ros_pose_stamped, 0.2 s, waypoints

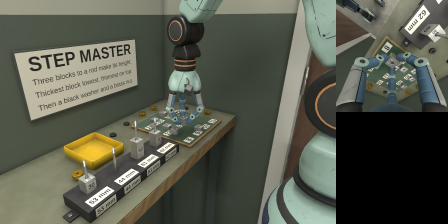R 345 -66 69, 0 0 -100, 99 14 0, 24, tips 0 -19 146, 18 10 146, -17 10 147. Base. Camera 12 482 354, 54 -75 -38, -82 -58 -1
pose: {position: {x: 0.3450, y: -0.0661, z: 0.0690}, orientation: {x: -0.656, y: -0.755, z: -0.001, w: 0.002}}
gripper: {position: 0.0239}
thumb: {thumb_x: 0.0000, thumb_y: -0.0192, thumb_z: 0.1460}
index: {index_x: 0.0179, index_y: 0.0101, index_z: 0.1462}
middle: {middle_x: -0.0173, middle_y: 0.0103, middle_z: 0.1465}
base: {forward: 0.0000, left: 0.0000, turn_left: 0.000}

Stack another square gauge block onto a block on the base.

pose: {position: {x: 0.3530, y: -0.0298, z: 0.1050}, orientation: {x: -0.642, y: -0.767, z: -0.001, w: 0.002}}
gripper: {position: 0.0091}
thumb: {thumb_x: 0.0000, thumb_y: -0.0104, thumb_z: 0.1421}
index: {index_x: 0.0060, index_y: 0.0048, index_z: 0.1412}
middle: {middle_x: -0.0052, middle_y: 0.0028, middle_z: 0.1403}
base: {forward: -0.0001, left: 0.0002, turn_left: 0.000}
